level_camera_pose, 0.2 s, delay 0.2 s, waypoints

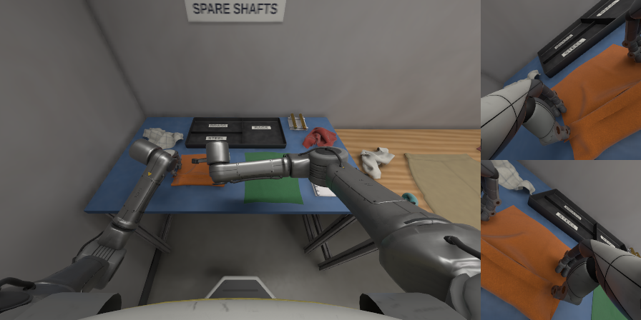R -91 601 467, 0 100 -9, 1 9 100, 26, tips 15 30 134, 25 72 135, 6 72 135, -11 72 132. L -303 600 471, 0 100 -9, 0 -9 -100, 26, tips 15 -29 134, 25 -72 135, 6 -72 135, -11 -72 132. Base. Head 0 48. Camera 628, 0 75 67, 100 0 0
R477650367500600491501509600026t500500500i500500500m500500500r500500500 L424650368500600491500491400026t500500500i500500500m500500500r500500500 B500500500 E500500

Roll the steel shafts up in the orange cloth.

R477650367500600494501506600026i500501501 L424650368500600494500494400026i500499500m501501500 B499500500 E499500
